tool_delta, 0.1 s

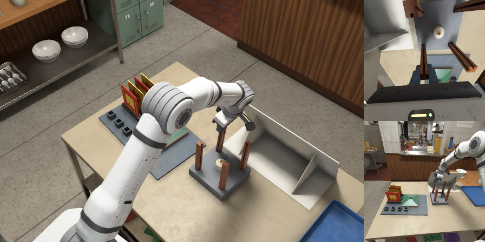R 154 1011 844, -15 96 21, -71 4 -70, 17. Base. Camera 1207, 1 76 65, 100 -1 0

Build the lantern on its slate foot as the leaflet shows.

R498495509496505500483 B500500500
